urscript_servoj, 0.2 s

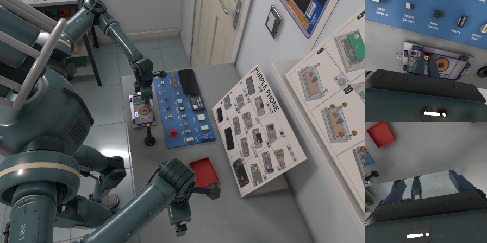R joints -13 124 21 119 -58 78 -144, 358 -320 281, 0 0 -100, 0 -100 0, 110. L joints 80 64 -106 121 -107 72 -120, 355 263 27, 0 0 -100, -1 -100 0, 9. Torso joints 392. Base. Camera 302 -531 1004, 16 55 -82, 97 -22 4
servoj([-0.2297, 2.1713, 0.3671, 2.0779, -1.0133, 1.3678, -2.5110]) # right
rq_move(0) # right
servoj([1.3965, 1.1177, -1.8446, 2.1141, -1.8672, 1.2505, -2.0998]) # left
rq_move(233) # left
set_torso([0.392])
set_base([0.000, 0.000, 0.0000])

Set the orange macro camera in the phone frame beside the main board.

servoj([-0.2305, 2.1720, 0.3675, 2.0775, -1.0130, 1.3675, -2.5110]) # right
servoj([1.3948, 1.1168, -1.8451, 2.1130, -1.8686, 1.2491, -2.0988]) # left
rq_move(222) # left
set_base([0.000, 0.000, -0.0002])
